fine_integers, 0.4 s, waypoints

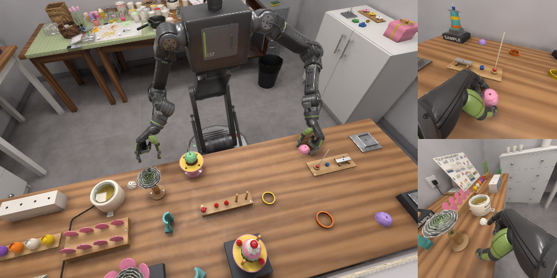R 433 -410 96, 70 -4 -71, -6 -100 0, 45, tips 15 6 124, 15 88 125, 6 44 74, -10 40 66, -22 39 60. L 526 283 15, 34 -59 -73, -87 -49 0, 29, tips 15 -15 124, 15 -74 125, 7 -43 71, -10 -40 63, -21 -39 57. Base. Camera 968 -242 820, -61 11 -79, 24 97 -6
43318,-41040,9590,28813,-803,11865,4492,1509,590,12412,1463,8777,12545,597,4387,7385,-993,4040,6610,-2153,3876,5956,52600,28321,1453,22665,-13240,8906,2893,1528,-1490,12428,1485,-7429,12485,660,-4338,7076,-973,-3994,6284,-2085,-3909,5662,0,0,0

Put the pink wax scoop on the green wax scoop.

43313,-41094,9544,28817,-805,11865,4593,1505,600,12413,1459,8849,12540,599,4388,7395,-998,4050,6561,-2132,3873,5958,52552,28126,2253,22649,-13267,8898,1470,1623,-3047,12242,1708,-6062,12293,661,-4342,6572,-967,-3990,5874,-2052,-3915,5277,-5,-32,-1
